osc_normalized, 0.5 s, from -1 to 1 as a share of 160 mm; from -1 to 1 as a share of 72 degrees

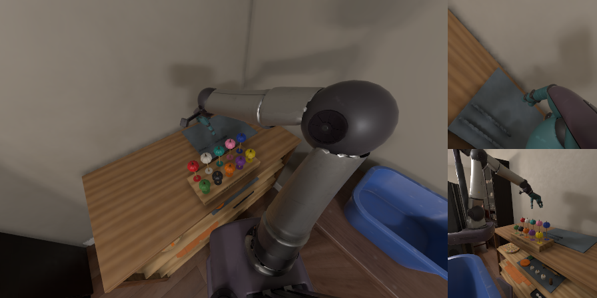R 549 149 295, 12 -22 -97, 87 48 0, 96, tips 15 -12 123, 24 105 125, 7 107 126, -10 40 66, -22 39 59. Base. Head -8 50. Camera 18 143 759, 63 -9 -77, -14 -99 0

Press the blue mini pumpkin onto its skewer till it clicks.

done
